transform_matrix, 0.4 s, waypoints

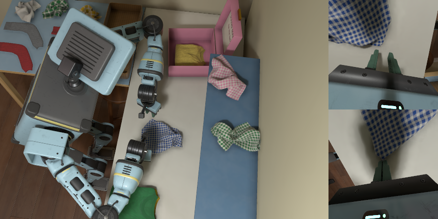R 386 -147 816, 0 11 -99, 100 0 0, 1. L 397 94 827, 4 -1 -100, -90 44 -4, 28. Base. Camera 578 -639 2399, -7 43 -90, 99 13 -1
right matrix: 0.003 1.000 0.004 0.386 0.994 -0.004 0.111 -0.147 0.111 0.003 -0.994 0.816; gripper: 0.001
left matrix: -0.439 -0.897 0.043 0.397 -0.898 0.439 -0.005 0.094 -0.014 -0.041 -0.999 0.827; gripper: 0.028
base: 0.000 0.000 0.000

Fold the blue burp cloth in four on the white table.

right matrix: -0.004 1.000 0.004 0.386 0.995 0.003 0.102 -0.147 0.102 0.004 -0.995 0.817
left matrix: -0.220 -0.974 0.060 0.393 -0.976 0.220 -0.002 0.095 -0.011 -0.059 -0.998 0.839; gripper: 0.035
